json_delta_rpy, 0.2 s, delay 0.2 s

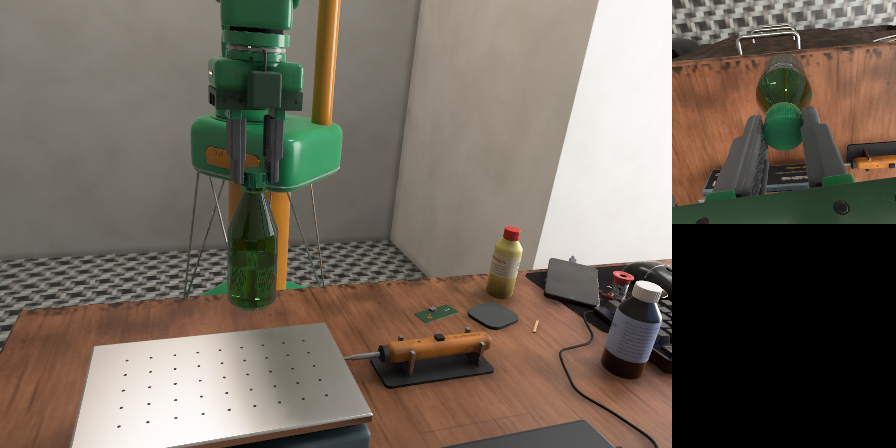R 608 422 175, 0 1 -100, -77 64 0, 30. Camera 1068 755 330, -84 -41 -36, -46 88 8

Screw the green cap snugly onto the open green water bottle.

{"arm": {"position": {"x": -0.8, "y": -0.2, "z": 0.7}, "rotation": {"roll": -0.4, "pitch": -0.1, "yaw": -15.1}, "grip": 0.00}}
